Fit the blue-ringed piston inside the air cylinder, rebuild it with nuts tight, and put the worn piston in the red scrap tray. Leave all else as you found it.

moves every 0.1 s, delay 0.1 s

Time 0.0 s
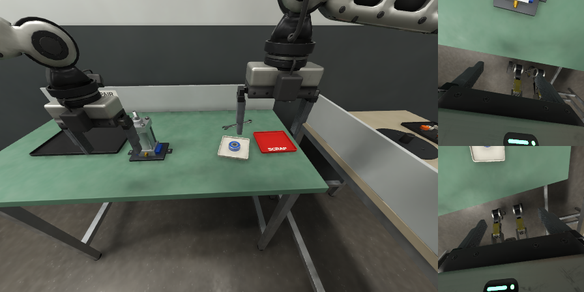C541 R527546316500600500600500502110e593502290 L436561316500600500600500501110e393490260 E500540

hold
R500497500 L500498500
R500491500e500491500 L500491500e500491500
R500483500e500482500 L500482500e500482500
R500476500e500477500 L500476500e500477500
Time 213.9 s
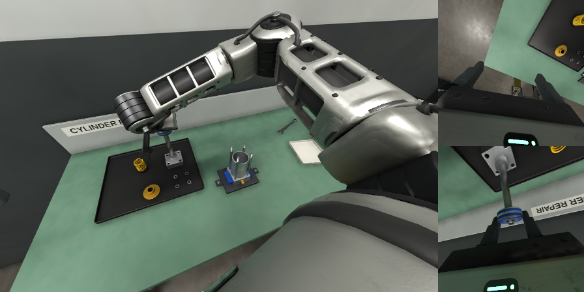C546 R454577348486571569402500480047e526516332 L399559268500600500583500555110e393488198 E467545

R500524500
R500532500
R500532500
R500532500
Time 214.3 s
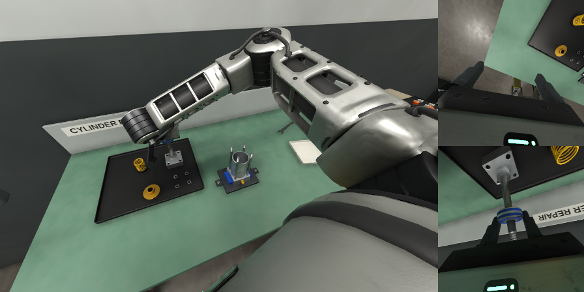C546 R454586348487571569402500481047e525521333 L399559268500600500583500555110e393488198 E467545

R501531500e493515499
R501529500
R500527500
R500521500
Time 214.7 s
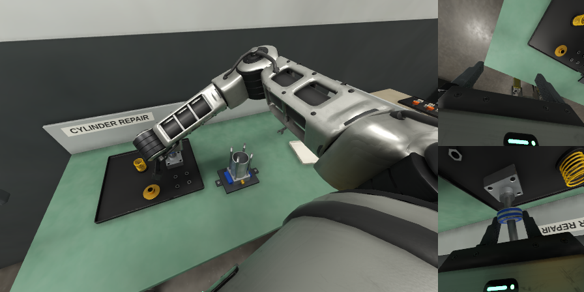C546 R454601348486571569402500480047e522528333 L399559268500600500583500555110e393488198 E467545

R500515500
R500507500
R500502500500500500523
hold
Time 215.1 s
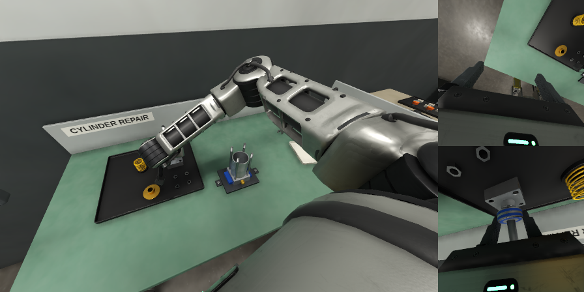C546 R454606348486571569402500480047e521533332 L399559268500600500583500555110e393488198 E467545

hold
hold
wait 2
R502495489
R504490478
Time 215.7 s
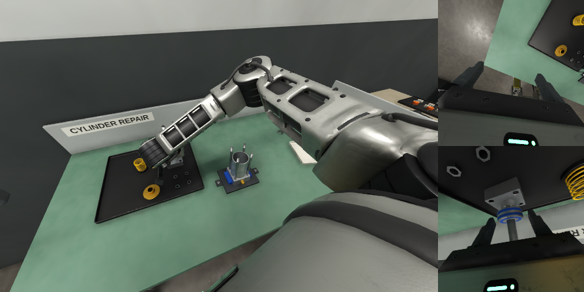C546 R454606348486571569402500480070e521533332 L399559268500600500583500555110e393488198 E467545

R503488472
R501489473500500500493
R491492480e484496493
R480496489
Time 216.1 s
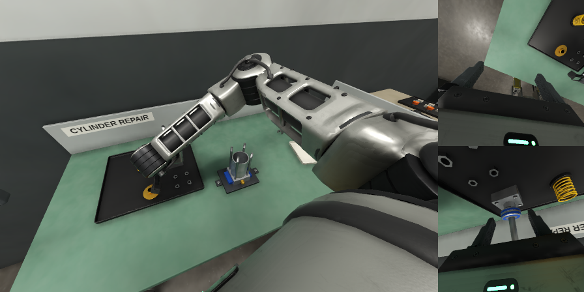C546 R455602338486571569402500480068e519531332 L399559268500600500583500555110e393488198 E467545

R467500498
R458503503
R454504505
R455504505
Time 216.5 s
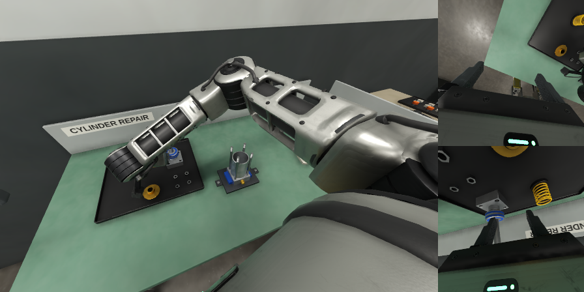C546 R442601336487571569402500481063e509532326 L399559268500600500583500555110e393488198 E467545

R462503504
R472502503500500501500
R485501502
hold
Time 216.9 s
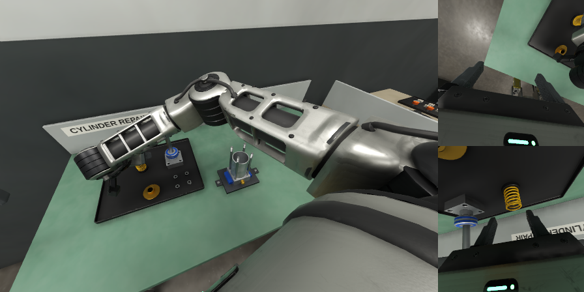C546 R427602337487571569402501481063e498537318 L399559268500600500583500555110e393488198 E467545

hold
hold
hold
hold
hold
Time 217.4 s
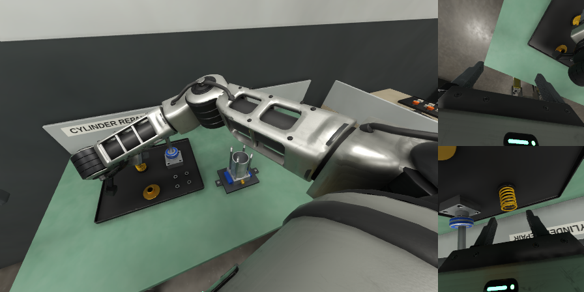C546 R425603337486571569402500481063e497537318 L399559268500600500583500555110e393488198 E467545

R500512500
R499523499
R499527498
R499523499
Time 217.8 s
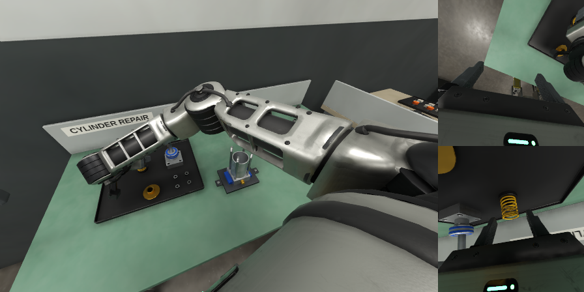C546 R425609337486571569402500481063e496540317 L399559268500600500583500555110e393488198 E467545

R500519499
R500514500
R500508500
hold
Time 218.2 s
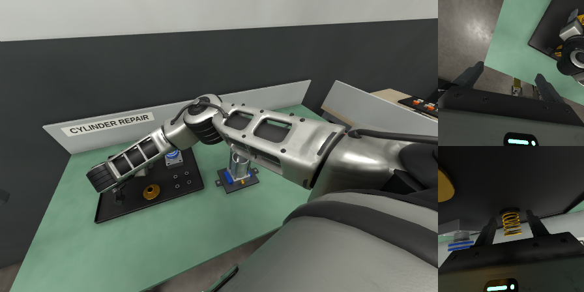C546 R425616337486571569402500481063e495545314 L399559268500600500583500555110e393488198 E467545

hold
R500499500500500500460
R500499500500500500460
R500500500500500500460
R500500500500500500490
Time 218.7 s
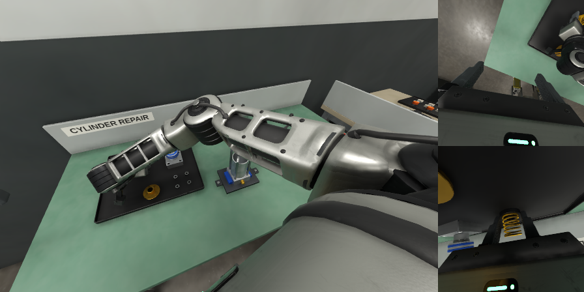C546 R425616337486571569402500481040e495546314 L399559268500600500583500555110e393488198 E467545

R500500500500500500490
R500500500500500500490
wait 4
R501485500
R503469501e504476509
R509455504e510468515
R516448506e520465520
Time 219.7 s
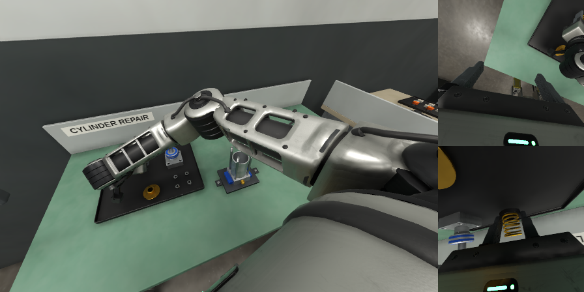C546 R425610337486571569402500481040e496541316 L399559268500600500583500555110e393488198 E467545

R522443508e524464520
R525441509e528461518
R528443510
R531446511
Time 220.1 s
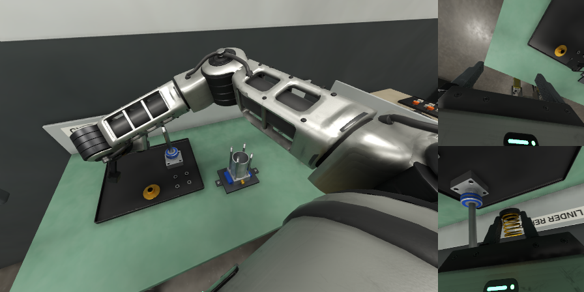C546 R433587340486571569402499481040e506525325 L399559268500600500583500555110e393488198 E467545

R534454512
R534464512
R529480510
R522493508
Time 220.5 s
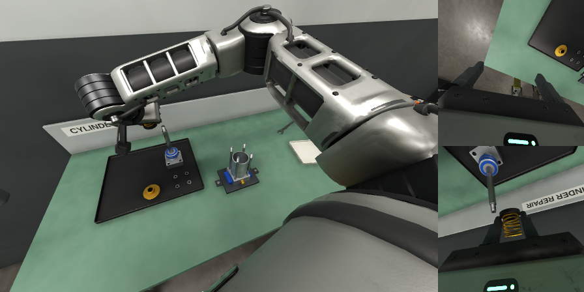C546 R447567345486571569402499481040e522514330 L399559268500600500583500555110e393488198 E467545

R513506505
R506514502
R502512501
hold
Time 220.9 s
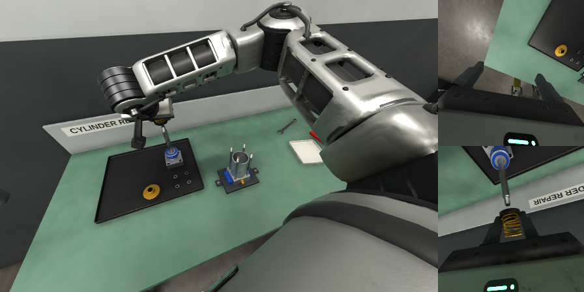C546 R454568347486571569402500481040e528514332 L399559268500600500583500555110e393488198 E467545

hold
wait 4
R500501499
R500503500
R500505500
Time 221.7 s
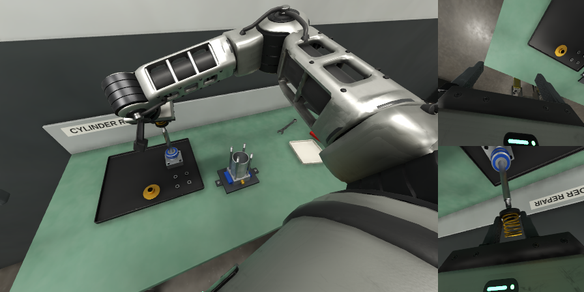C546 R454569347486571569402500481040e528515333 L399559268500600500583500555110e393488198 E467545

R500506500
R500506500
R500505500
R500505500
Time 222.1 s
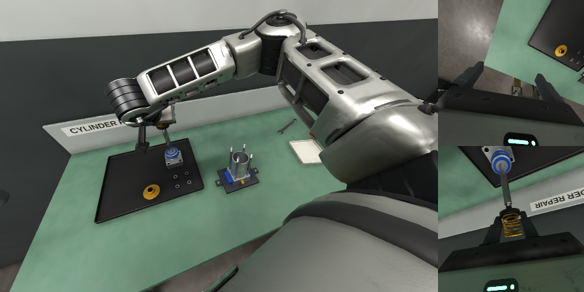C546 R454571348486571569402500481040e528516333 L399559268500600500583500555110e393488198 E467545

R500505500
R500505500
R500505500
R500506500
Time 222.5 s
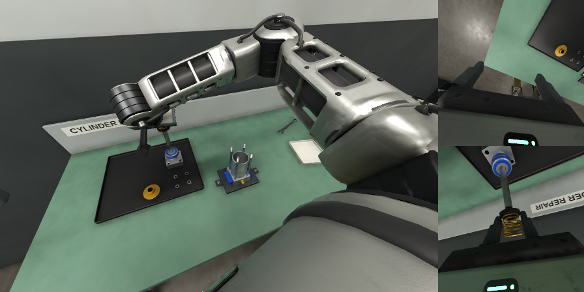C546 R454573348486571569402500481040e528517333 L399559268500600500583500555110e393488198 E467545

R500505499e497499499
R500505499
R500505500
R500505500
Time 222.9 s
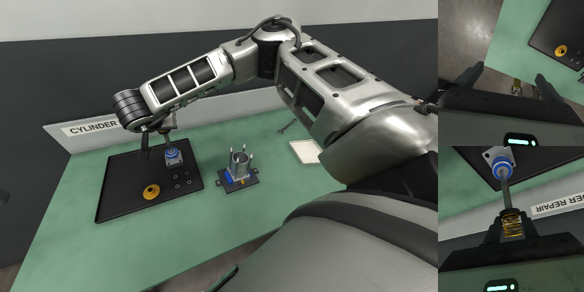C546 R454576347486571569402500481040e527518333 L399559268500600500583500555110e393488198 E467545

hold
hold
hold
R500513500
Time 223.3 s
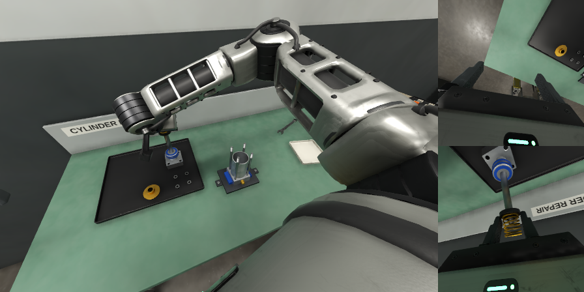C546 R454577347486571569402500481040e527518333 L399560268500600500583500555110e393488198 E467545

R500527500
R500534500
R500534501
R500533500
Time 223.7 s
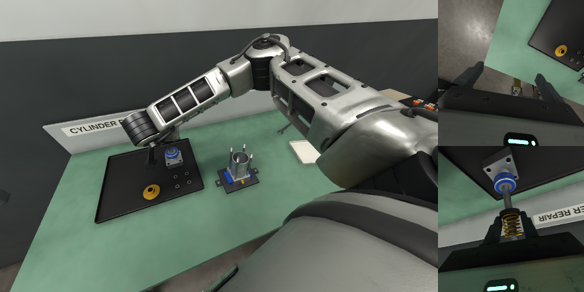C546 R454587347487571569402500481040e525524333 L399560268500600500583500555110e393488198 E467545

R500531500
R500524500e496511499
R500517500e495505499
R500508500e498503499
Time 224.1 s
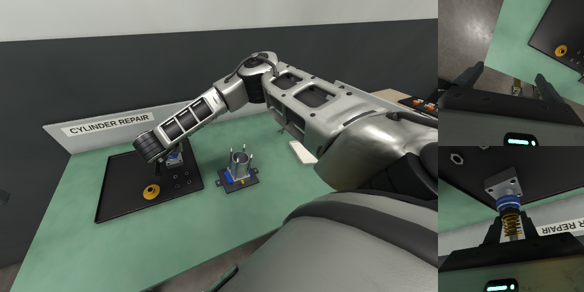C546 R454600347486571569402500481040e523531333 L399559268500600500583500555110e393488198 E467545

R500502500500500500524
hold
hold
hold
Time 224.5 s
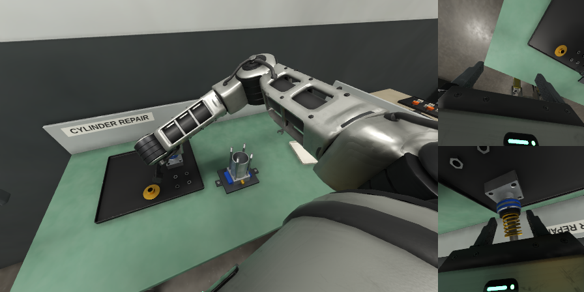C546 R454602347486571569402500481064e522532333 L399560268500600500583500555110e393488198 E467545

R500500500
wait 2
R502495488
R505489476
R505484471
R505482472499497499469
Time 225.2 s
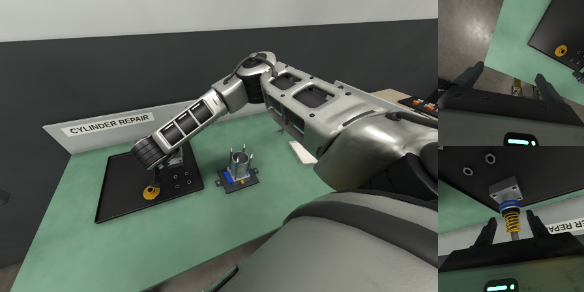C546 R455599341486571569402500481064e522531333 L399560268500600500583500555110e393488198 E467545

R502479480495486495500
R499475489491474491500
R497471495488467489500e535469505
R497469497487465488500
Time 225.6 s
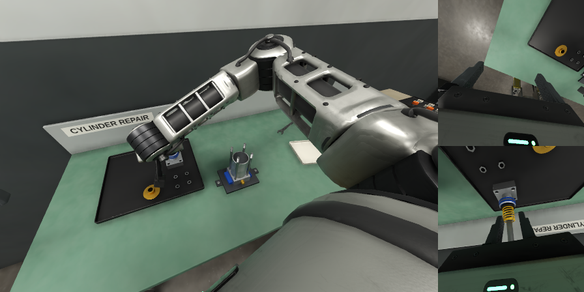C546 R456589333476578558411505455033e527524334 L399560268500600500583500555110e393488198 E467545

R497469498487464488500
R498471499488464488500
R499474500488464488500
R500476501488465488500
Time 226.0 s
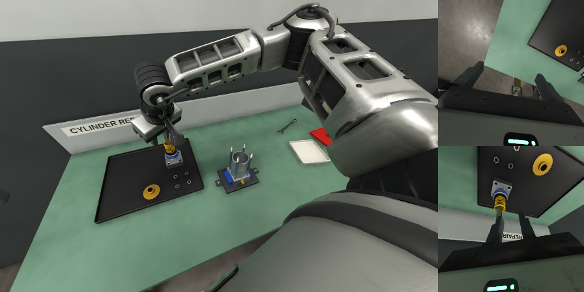C546 R455577333469590531441507420033e540514334 L399559268500600500583500555110e393488198 E467545

R500479504490468488500
R500482509494470488500
R499491516497470487500
R499500523499468486500
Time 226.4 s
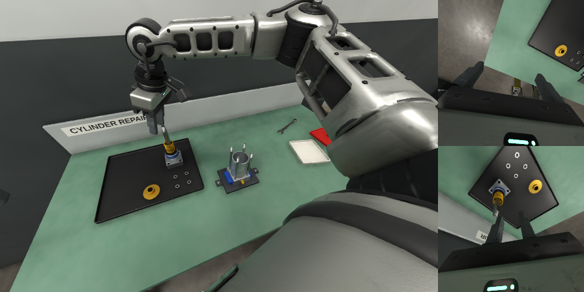C546 R455567336480598503491501400033e539513334 L399559268500600500583500555110e393488198 E467545

R499510524501468486500
R499514520503470487500
R500511512502481492500
hold
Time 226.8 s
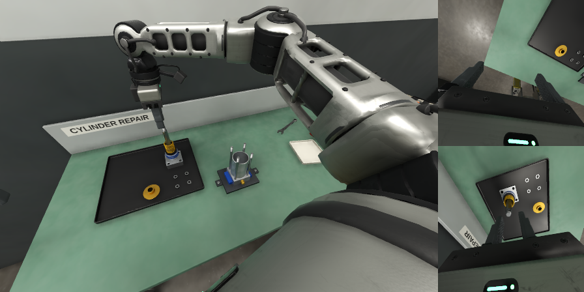C546 R454570344497600499531500405033e527515332 L399559268500600500583500555110e393488198 E467545

hold
R500500500501500500500
hold
hold
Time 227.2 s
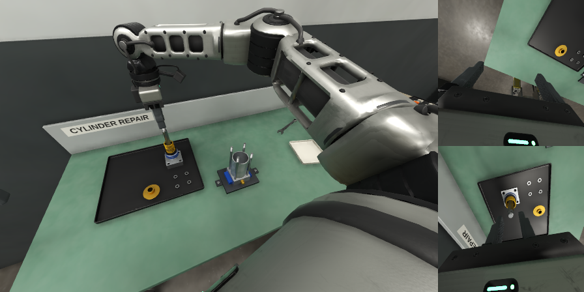C546 R454571345500600500536500407033e525516332 L399559268500600500583500555110e393488198 E467545

hold
R500514500
R500528500
R501535500
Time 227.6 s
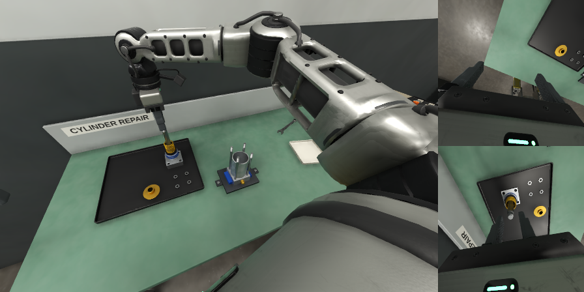C546 R454573345500600500537500407033e525517332 L399559268500600500583500555110e393488198 E467545

R500533501
R500527500
R500518500
R500509500
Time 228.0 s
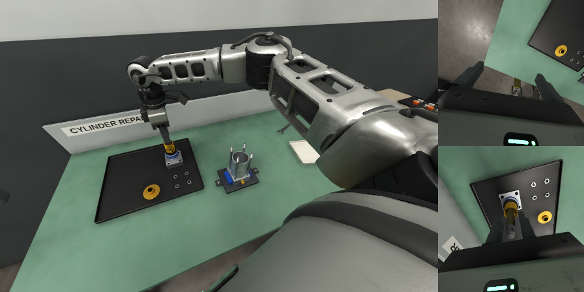C546 R454587345500600500536500407033e525523333 L399559268500600500583500555110e393488198 E467545

R500503500
hold
R500500500500500500468
hold
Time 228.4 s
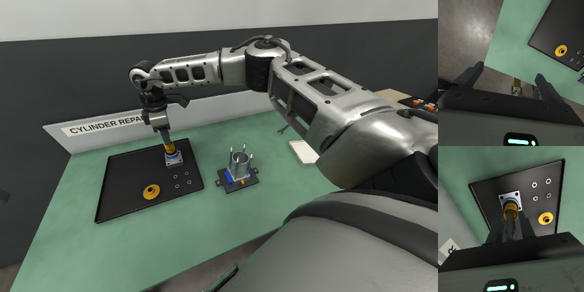C546 R454590345500600500536500407033e525525333 L399559268500600500583500555110e393488198 E467545

hold
hold
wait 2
R500487500
R501474499
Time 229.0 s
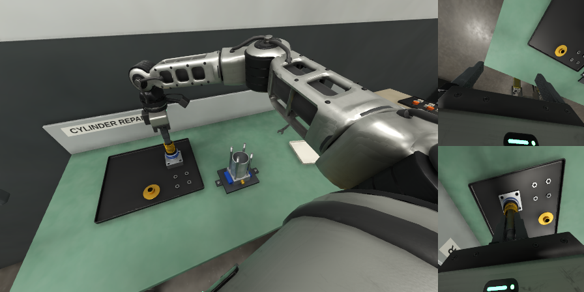C546 R454589345500600500536500407016e525525333 L399559268500600500583500555110e393488198 E467545

R506465498e509478499
R515465495e517479501
R529470492e531484504
R541475488e543488505
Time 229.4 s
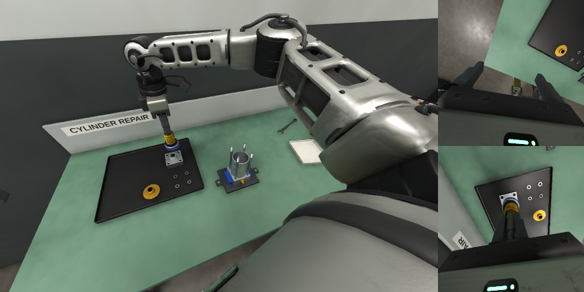C546 R458577344500600500536500407016e529517333 L399559268500600500583500555110e393488198 E467545

R549478486e550488502
R552477485e553489498
R553477484e553493495
R553477484e553494491
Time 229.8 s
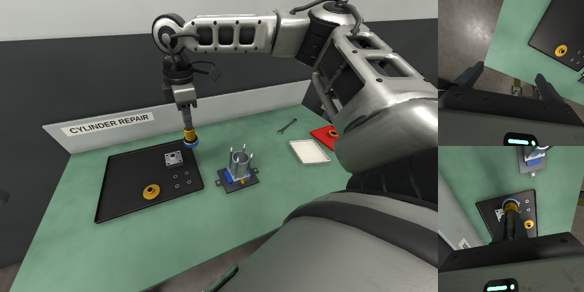C546 R480566338500600500536500407016e549512334 L399559268500600500583500555110e393488198 E467545

R554477484
R554477484
R550478485
R545482487
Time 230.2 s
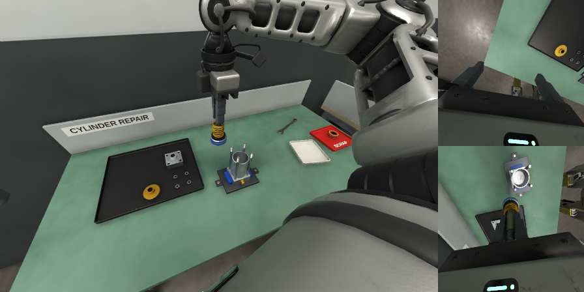C546 R503557332500600500536500407016e572512329 L399559268500600500583500555110e393488198 E467545

R536489489
R527499492
R516512496
R507523498
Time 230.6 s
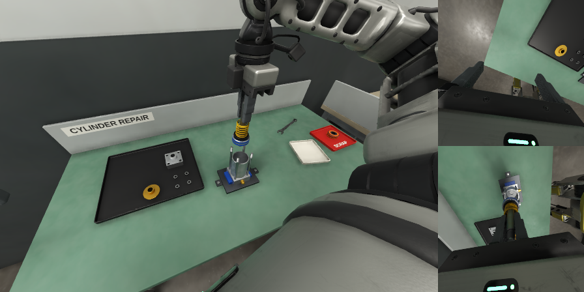C546 R517554328500600500536500407016e586515323 L399559268500600500583500555110e393488198 E467545

R502528499
R501527500
R500522500
R500515500
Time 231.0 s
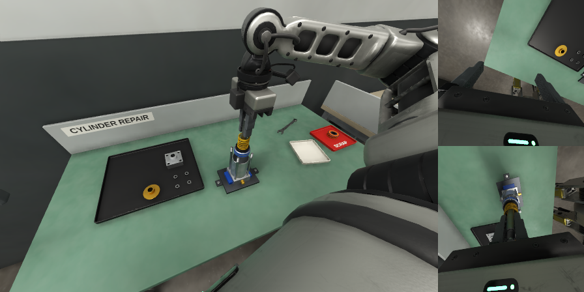C546 R518565327500600500536500407016e590520322 L399559268500600500583500555110e393488198 E467545

R500507500
hold
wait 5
R499500500
R499502500
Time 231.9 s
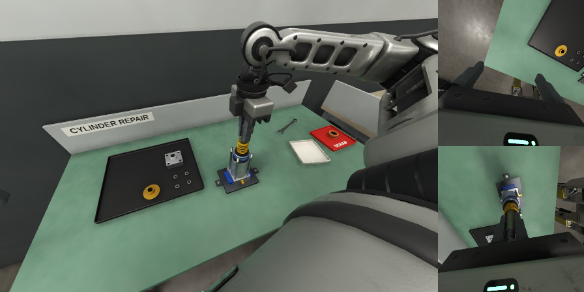C546 R518570327500600500536500407016e590521322 L399559268500600500583500555110e393488198 E467545

R500504500
R500504499e501497499
R500504499
R500504500
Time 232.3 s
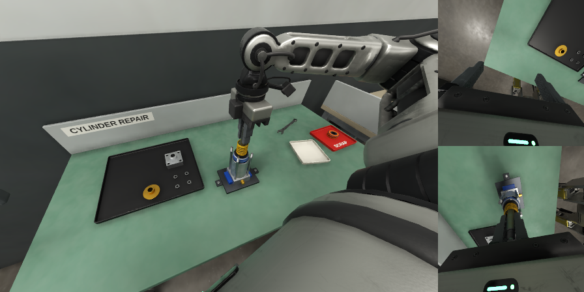C546 R518572327500600500536500407016e590521322 L399559268500600500583500555110e393488198 E467545

R500504500
R500504500
R500504500
R500504500
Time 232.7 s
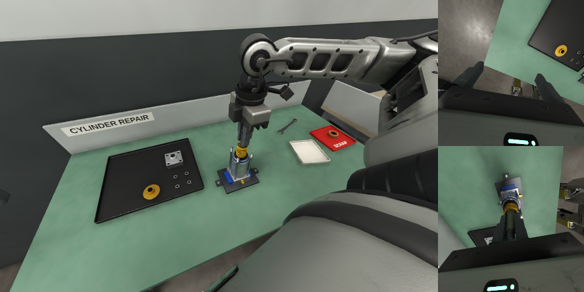C546 R518574327500600500536500407016e590522322 L399559268500600500583500555110e393488198 E467545

R500504500
R500504500
R500504500
R500504500
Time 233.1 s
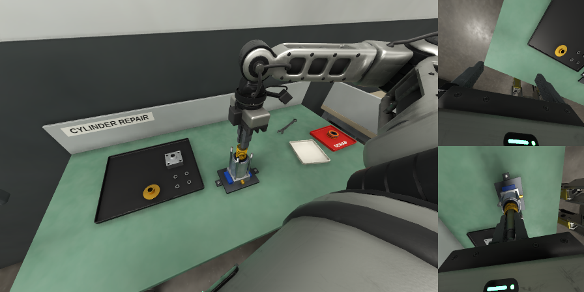C546 R518576327500600500536500407016e590522322 L399559268500600500583500555110e393488198 E467545

R500504500
R500504499
R500504499
R500504500
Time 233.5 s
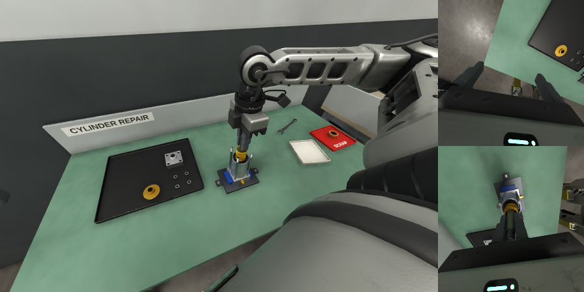C546 R518579327500600500536500407016e590523322 L399559268500600500583500555110e393488198 E467545

R500504500
R500504500
R500504500
R500504500
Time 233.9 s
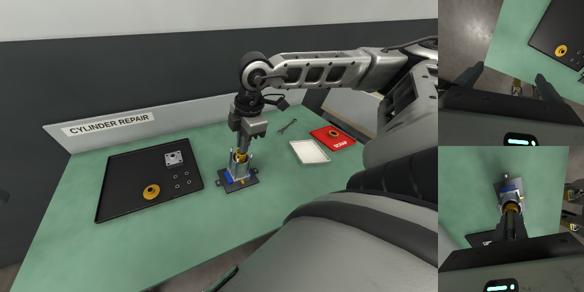C546 R518581327500600500536500407016e590524322 L399559268500600500583500555110e393488198 E467545

R500504500
R500504500
R500504500
R500504499
